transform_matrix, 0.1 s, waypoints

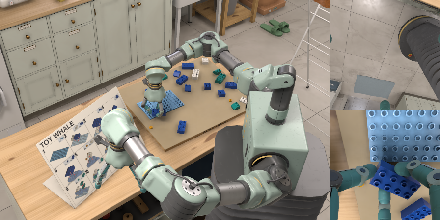R 474 -354 947, 0 1 -100, -99 -13 0, 30, tips 0 -21 145, 21 11 146, -21 11 146. L 507 220 1199, 0 0 -100, 0 -100 0, 142, tips 0 82 147, 71 -41 147, -71 -41 147. Base. Camera 300 1015 2253, 7 -73 -68, -99 -10 1
right matrix: 0.133 -0.991 0.001 0.474 -0.991 -0.133 0.005 -0.354 -0.005 -0.002 -1.000 0.947; gripper: 0.030; thumb: 0.000 -0.021 0.145; index: 0.021 0.011 0.146; middle: -0.021 0.011 0.146
left matrix: 1.000 0.000 -0.001 0.507 0.000 -1.000 0.000 0.220 -0.001 0.000 -1.000 1.199; gripper: 0.142; thumb: 0.000 0.082 0.147; index: 0.071 -0.041 0.147; middle: -0.071 -0.041 0.147
base: 0.000 0.000 0.000

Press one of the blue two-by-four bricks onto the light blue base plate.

right matrix: 0.370 -0.929 0.002 0.491 -0.929 -0.370 -0.003 -0.397 0.004 -0.001 -1.000 0.946; gripper: 0.016; thumb: 0.000 -0.015 0.143; index: 0.010 0.006 0.141; middle: -0.009 0.005 0.140
left matrix: 1.000 0.000 -0.001 0.508 0.000 -1.000 0.000 0.220 -0.001 0.000 -1.000 1.199
base: 0.000 0.000 0.001
